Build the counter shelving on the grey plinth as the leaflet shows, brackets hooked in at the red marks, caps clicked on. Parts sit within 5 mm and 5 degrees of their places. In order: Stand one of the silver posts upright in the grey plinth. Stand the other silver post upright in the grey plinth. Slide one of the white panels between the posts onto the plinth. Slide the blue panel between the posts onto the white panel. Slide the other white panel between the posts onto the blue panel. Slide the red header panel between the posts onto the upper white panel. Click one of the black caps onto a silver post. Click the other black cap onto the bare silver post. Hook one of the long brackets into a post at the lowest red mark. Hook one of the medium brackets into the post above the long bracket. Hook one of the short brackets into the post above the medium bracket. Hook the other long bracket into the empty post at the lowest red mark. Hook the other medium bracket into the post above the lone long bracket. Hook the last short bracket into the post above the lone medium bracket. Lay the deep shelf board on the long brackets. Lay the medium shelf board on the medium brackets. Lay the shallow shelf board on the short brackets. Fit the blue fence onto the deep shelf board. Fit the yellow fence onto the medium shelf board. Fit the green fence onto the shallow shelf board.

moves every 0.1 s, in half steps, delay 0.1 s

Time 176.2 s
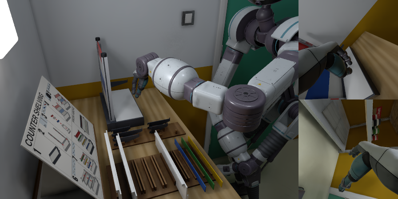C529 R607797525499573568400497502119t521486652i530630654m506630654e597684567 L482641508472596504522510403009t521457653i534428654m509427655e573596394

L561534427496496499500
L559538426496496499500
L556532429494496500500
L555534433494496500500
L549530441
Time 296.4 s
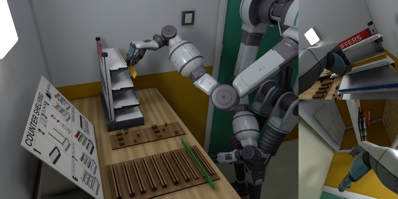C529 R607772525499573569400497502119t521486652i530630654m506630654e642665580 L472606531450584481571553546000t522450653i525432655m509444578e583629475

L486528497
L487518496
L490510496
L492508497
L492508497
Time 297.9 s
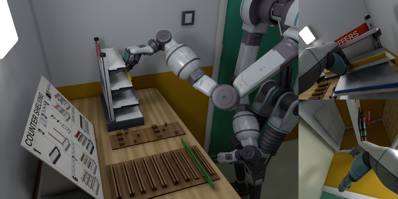C529 R607772525499573569400497502119t521486652i530630654m506630654e642665580 L465612530451585481573552544000t521450653i525432655m509444578e583629474

hold
L492510497t502493498i501508498
L494508497t501498499i500503499
L494508497t500501500i500500499
L496508499i500499500
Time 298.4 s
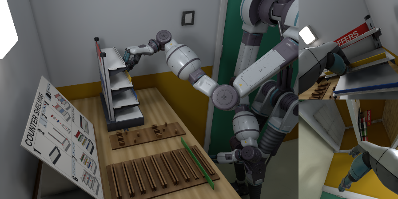C529 R607772525499573569400497502119t521486652i530630654m506630654e642665580 L466612530451585481573552544000t521450653i525431655m509444578e583629474

L499506499499500501500t500501500i500499500
L501502499497500506500t501501500i500499500
L501494499497500511500t501504500i500497499e502502484
L501488499496500515500t501508500i499494499m500502503
L499488499496500513500t501507500i499495500m500500505
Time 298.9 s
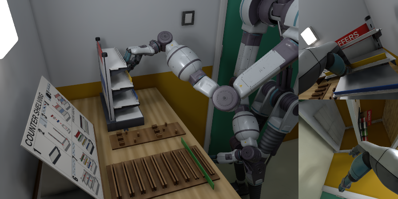C529 R607772525499573569400497502119t521486652i530630654m506630654e642665580 L466612529446582480570557543000t521454653i525428654m509444578e584630472

L497496500i499498501m500501506
L496502499t500501500m500503507
Lt500499500m500502506
L500502500i500501500m500501505
L501500501
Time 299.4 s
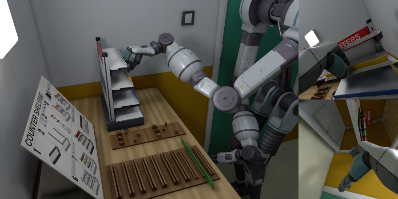C529 R607772525499573569400497502119t521486652i530630654m506630654e642665580 L465611529443579478568560542003t521460653i524424655m509447588e584630471

L504500501m500500503
L506498503m500499502
L504496501m500499502
L507492502m500499501
L511486503
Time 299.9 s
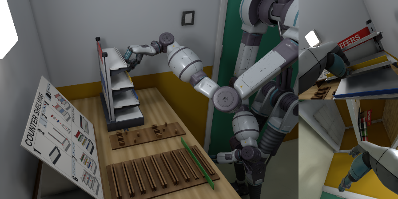C529 R607772525499573569400497502119t521486652i530630654m506630654e642665580 L466610530443579479568560542003t521459653i524425655m509446592e584630472

L520482506
L531480509
L539484512e506504503
L535488510e504504501
L527490507e503502503
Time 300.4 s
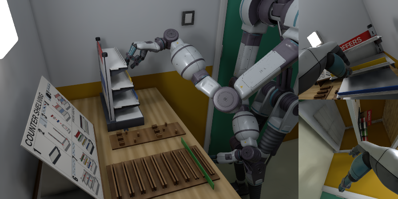C529 R607771525499573569400497502119t521486652i530630654m506630654e642665580 L474605532443579479568560542003t521459653i524425655m509446593e585631472

hold
hold
L500502500
hold
hold
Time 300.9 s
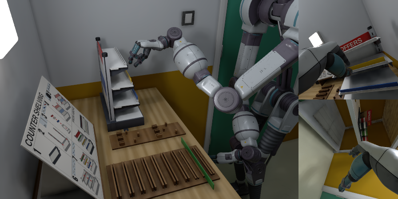C529 R607772525499573569400497502119t521486652i530630654m506630654e642665580 L476604533443579479568560542003t521459653i524425655m509446593e586631472

hold
L493482498
L486466497
L477456494
L470460492
L468470490e476474501
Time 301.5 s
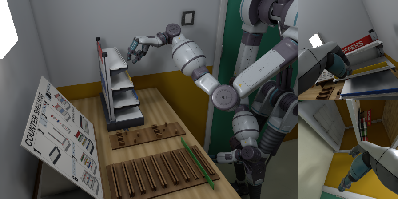C529 R607772525499573569400497502119t521486652i530630654m506630654e642665580 L473597532443579479568560543003t521459653i524425655m509446593e581627474

L468488490e483482497
L478498491e492490497
L487500496e496496499
L493498498e497496500
L493500498e497498500
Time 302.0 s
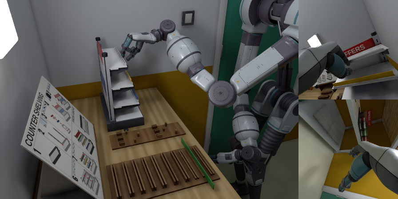C529 R607772525499573569400497502119t521486652i530630654m506630654e642665580 L467594530443579478568560543002t521459653i524427655m509446593e579624474

L500500500i500498500
L507502502
L511502503
L515500504i499497501
L524502507i500499500
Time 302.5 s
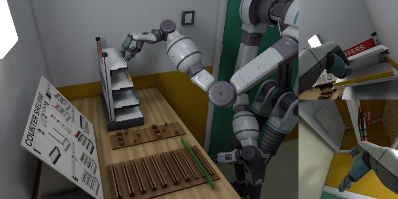C529 R607772525499573569400497502119t521486652i530630654m506630654e642665580 L468594530443579478568560542003t521459653i524425655m509446593e579625474

L531502509i500501500
L531502509i500501500
L527500507e506506500
L515500504e501500499
hold
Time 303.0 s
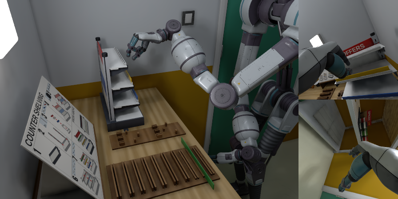C529 R607772525499573569400497502119t521486652i530630654m506630654e642665580 L475594532443579479568560542003t521459653i524425655m509446593e581627474

L500502500
hold
hold
hold
L510506482503498497500
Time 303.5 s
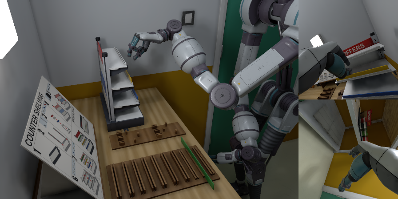C529 R607772525499573569400497502119t521486652i530630654m506630654e642665580 L476595532443579479568560542003t521459653i524425655m509446593e581627474

L520516461504498493500
L531526440506498489500
L538530427507498485500e530524454
L542534417509496483500e533524445
L542534414509496483500
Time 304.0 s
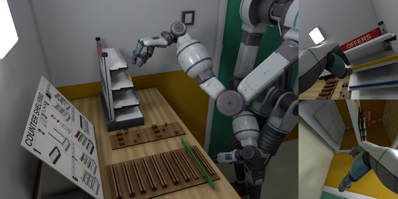C529 R607772525499573569400497502119t521486652i530630654m506630654e642665580 L485602516452586483572550548003t521459653i524425655m509446593e589633463

L544538416507498482500
L544536416506498483500
L545538414506498486500e549522441
L544540416506500486500e553520437
L542542414506502486500e556520440
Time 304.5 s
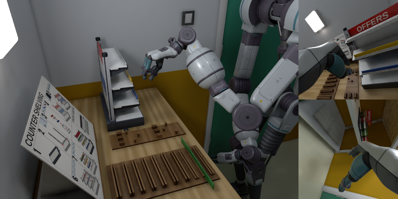C529 R607772525499573569400497502119t521486652i530630654m506630654e642665580 L498613493465593489578535551003t521459653i524425655m509446593e603641448

L542542414507502487500e562520440
L544544416507502487500e567518440
L544540416507502490500e570514440
L544544416507504490500e576512440
L544546416507504490500e579508440
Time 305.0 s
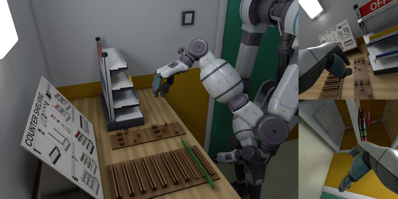C529 R607772525500573569400497502119t521486652i530630654m506630654e642665580 L510625470475597496583523551003t521459653i524425655m509446593e623646432

L545542417506504492500e580504442
L544546419506502492500e584500443
L545548420506502492500
L545544420506502494500
L547550419506500494500
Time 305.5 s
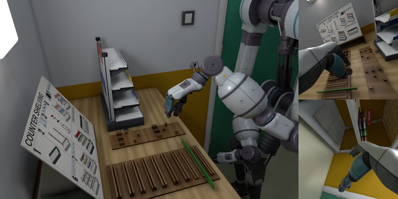C529 R607772525499573569400497502119t521486652i530630654m506630654e642665580 L523637448482598503586514550003t521459653i524425655m509446593e646645417

L548550420506500494500
L546548422506500494500
L545548423506500494500
L545546426504500493500e577478464
L541542433503498494500e568476467
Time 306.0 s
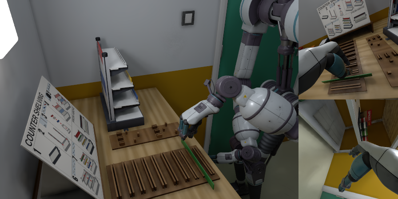C529 R607772525500573569400497502119t521486652i530630654m506630654e642665580 L537651427488599509586506550003t521459653i524425655m509446593e670641407

L531532448503498497500e553482480
L520524464503500497500
L510512482
L503504494
hold
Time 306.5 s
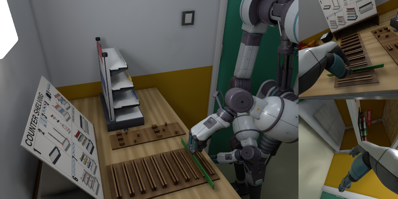C529 R607772525499573569400497502119t521486652i530630654m506630654e642665580 L542656418490599511586504551003t521459653i524425655m509446593e679638404

hold
L499522499500498497500
L499544496501498496500
L499550496501498496500
L497540497
L499524499
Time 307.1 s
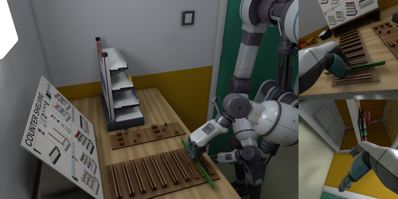C529 R607772525499573569400497502119t521486652i530630654m506630654e642665580 L542665418492599511586501552003t521459653i524425655m509446593e679640406

hold
hold
L501502501t500499500i500502500
Lt500496500i501505500
L501502501t500496500i501505500
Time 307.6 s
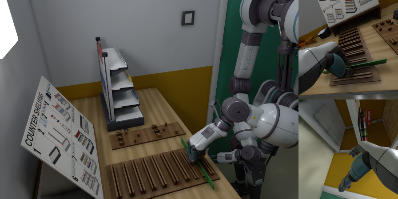C529 R607772525499573569400497502119t521486652i530630654m506630654e642665580 L542667418492599511586501552002t521458653i524426655m509446593e680641407

L501502501t500496500i501506500
Lt500496500i501505500
L500502500t500496500i501505500
Lt500496500i500504500
L500500500t500498499i500504498
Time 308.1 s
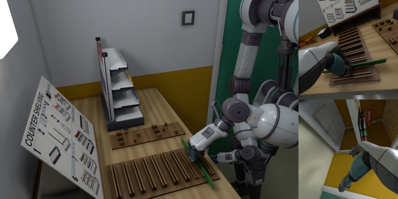C529 R607772525499573569400497502119t521486652i530630654m506630654e642665580 L542667418492599511586501552000t522453653i525433656m509446593e680641407

Lt501494498i501508497m500500497
L500498500t501490496i502511496m500501496
L501480501m500500496
L500454503m500500496
L496428510499500501500i502511496m500500496
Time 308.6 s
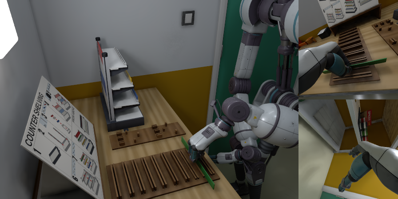C529 R607772525499573569400497502119t521486652i530630654m506630654e642665580 L542664418492599511586501552000t521452653i525434655m509446588e679640406

L488416522499500504500m500500496
L477422548496502507500
L466436572494502511500m500500496
L462444584493502513500
L460446586493502513500m500500497
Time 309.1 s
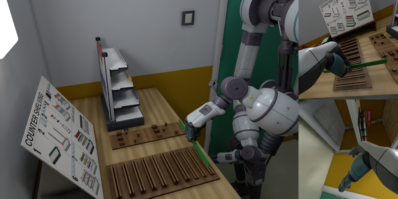C529 R607772525499573569400497502119t521486652i530630654m506630654e642665580 L536644430485599508586509551000t522452653i526434655m509446582e665642408

L461448583494502514500m500499498
L461448583494502514500e426516536
L459448584494500511500i501510497m500498498e419512540
L458448583496500510500e416510548
L458444583497500511500e414506552
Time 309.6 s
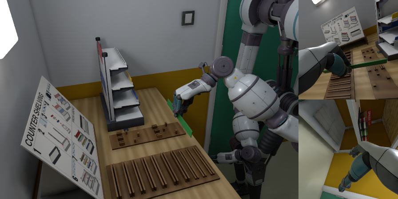C529 R607772525499573569400497502119t521486652i530630654m506630654e642665580 L524630453473596501584522549000t521452653i525434655m509444579e643646419

L458450583497498508500e414504555
L456448581497498508500e410500559
L456444581500498508500e410494562
L456450581500498506500e411490564
L455446580500498506500e413482565
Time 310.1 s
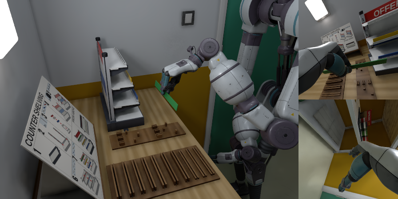C529 R607772525499573569400497502119t521486652i530630654m506630654e642665580 L512615475466594499581530550000t521453653i525435655m509444578e618645436

L453448581500498506500e418478565
L453448581500498508500e424476565
L455448580500500508500e428472564
L455448580500500508500e433470563
L454446578500502508500e437466561
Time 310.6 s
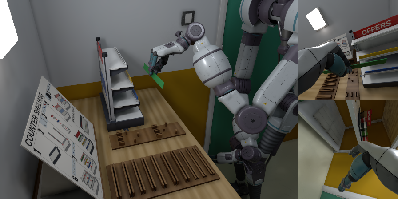C529 R607772525499573569400497502119t521486652i530630654m506630654e642665580 L498600497460592497578536551000t521453653i525435655m509444578e597638453

L454450578500502508500e441464560
L453450581500502508500e445462559
L452450580501502510500e448460559
L452448580501504510500
L449454574498504510500e454456547
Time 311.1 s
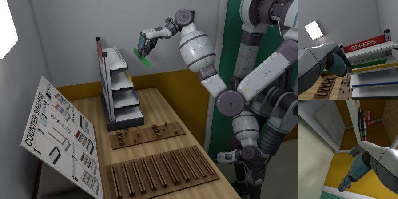C529 R607772525499573569400497502119t521486652i530630654m506630654e642665580 L485586519453588498576542550000t521453653i525435655m509444578e582627470

L437466556500502508500e450442512
L425484531501502507500e459448495
L433500506e477470494
L452510494
L475504491t502490497
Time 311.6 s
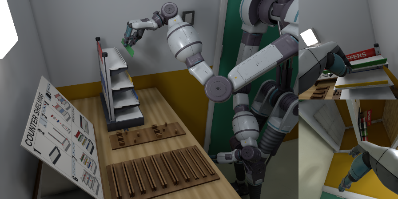C529 R607772525499573569400497502119t521486652i530630654m506630654e642665580 L467580530449586498575545548000t521453653i525435655m509444578e573616472

hold
hold
L501502499
hold
hold
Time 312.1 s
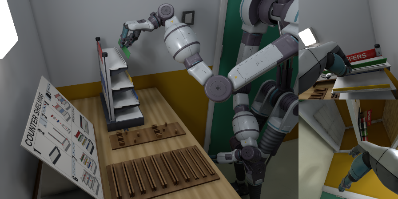C529 R607772525499573569400497502119t521486652i530630654m506630654e642665580 L466581529448586499575546548000t522453653i525435655m509444578e573617472

L490514498
L483526497499500499500
L482528495
L483516497
L489510497
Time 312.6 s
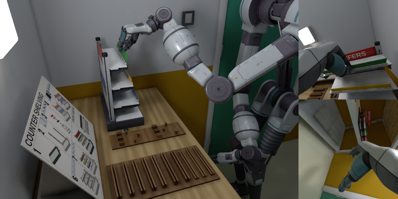C529 R607772525499573569400497502119t521486652i530630654m506630654e642665580 L462585528449586498575546548000t522453653i525435655m509444578e574618472

L493508498
L494506497502498493500
L494500497504500487500e486482508
L493500498506500480500e477466497
L492500500506500477500e469454491
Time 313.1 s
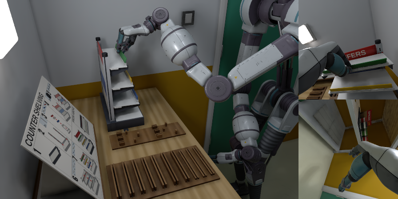C529 R607772525499573569400497502119t521486652i530630654m506630654e642665580 L461587528455589500578540549000t522452653i525435655m509444578e571614472

L492498497506500475500
L492500497507500473500e473458501
L492496500507502476500e472450491
L492496497507500476500
L494502497506500480500e483468503
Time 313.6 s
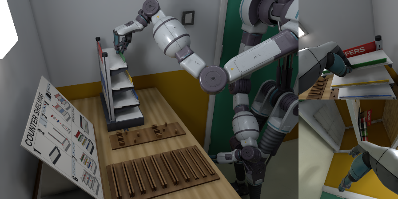C529 R607771525499573569400497502119t521486652i530630654m506630654e642665580 L459587527476597506584518551000t522452653i525435655m509444578e564602472

L494506500504500487500
Le493488493
hold
L499502499500500500500
hold
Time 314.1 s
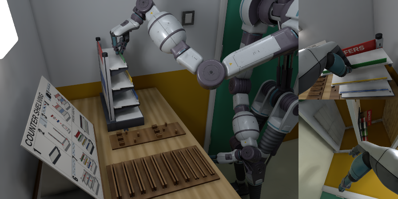C529 R607772525499573569400497502119t521486652i530630654m506630654e642665580 L459588527484598509585509552000t522452653i525435655m509444578e562599471

L500502500t502493498i501508497
Lt500498499i500503499e499496493
L500504500t500501500i500499500e497490486
Le496488484
Li500499500e496488484
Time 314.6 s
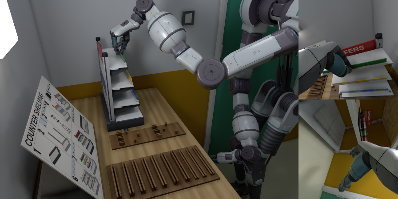C529 R607772525499573569400497502119t521486652i530630654m506630654e642665580 L459588527484598508585509552000t521454653i525433655m509444578e562597468

Lt500501500i500499500e495488483
L500498500t500503500i500497500e495484483
L499490499t500508500i499491499m500501504e490474479
L499474499t500512500i498489499m500502509e485460476
L497466500t500508500m500502509e483450477
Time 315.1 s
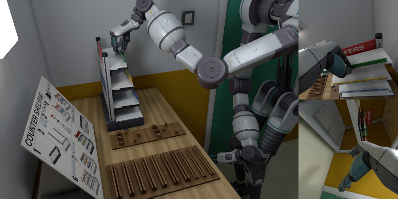C529 R607772525499573569400497502119t521486652i530630654m506630654e642665580 L458586527484598508585509552003t521459653i524427655m509445581e559591463

L497462500t500502500m500500503e485448479
L494466497t500498501i500499501m500500503e486452483
L493478498e490466490
L496486499t500498500e494482494
Lm500500503
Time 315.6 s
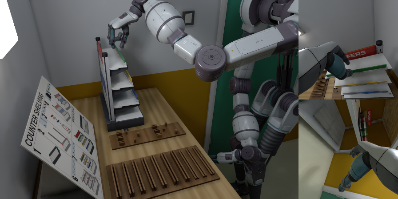C529 R607772525499573569400497502119t521486652i530630654m506630654e642665580 L457578527484598508585509552009t521463654i523421655m509446589e556580459

L500500500
Lm500500503
L503498500
L520498506500500503500e500494483
L542498512497500508500e503486463
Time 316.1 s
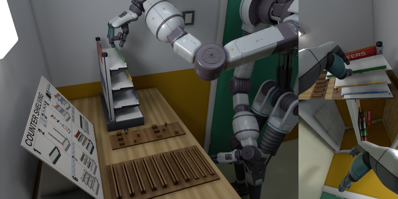C529 R607772525499573569400497502119t521486652i530630654m506630654e642665580 L458578527484598509585509552008t521462653i523421655m509446593e556580457

L565502518496500513500e505478445
L580514522494500517500e509486444
L580542522493500518500e518520458
L570566521494500520500e523546472
L552586516495500518500e526558478
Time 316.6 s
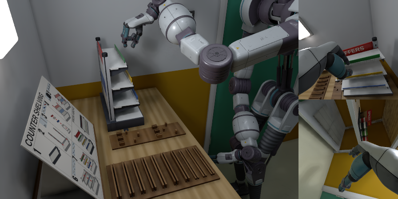C529 R607771525499573569400497502119t521486652i530630654m506630654e642665580 L476583532468595503582526551008t521462653i523421655m509446593e560582445

L538596513496500515500e527560482
L532598510496500515500e528556486
L531596509494500517500e528554486
L528598509494500517500e528554489
L523600506496500515500e528552492
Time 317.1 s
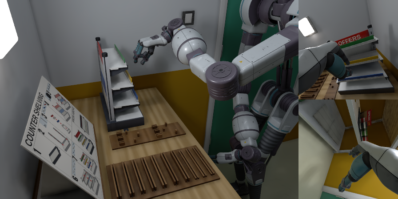C529 R607772525499573569400497502119t521486652i530630654m506630654e642665580 L485608535453588499577542549008t521462653i523421655m509446593e568597441

L508598503496500515500e527544493
L493598498497500514500e525540498
L483586497497500511500e520534500
L479570493497500508500e514524500
L480552494498500507500
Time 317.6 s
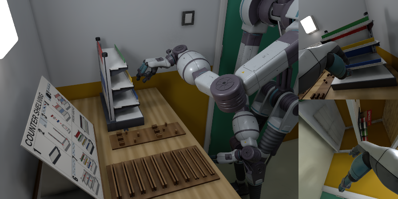C529 R607772525499573569400497502119t521486652i530630654m506630654e642665580 L484633535442581495570553547008t521462653i523421655m509446593e574607441

L485538496
L492520497
hold
L500500500
hold
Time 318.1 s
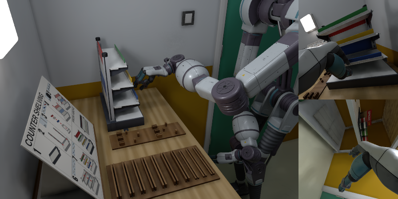C529 R607772525499573569400497502119t521486652i530630654m506630654e642665580 L482640534440580495569555547008t521462653i523421655m509446593e575609442

hold
hold
L492500497
L485500496
L487498496
L492498497
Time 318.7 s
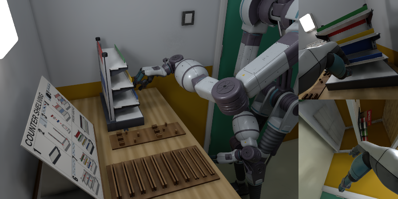C529 R607772525499573569400497502119t521486652i530630654m506630654e642665580 L479640533440580495569555547008t521462653i523421655m509446593e575609442

L494500497
L496500499
L497500500
L497500500
hold
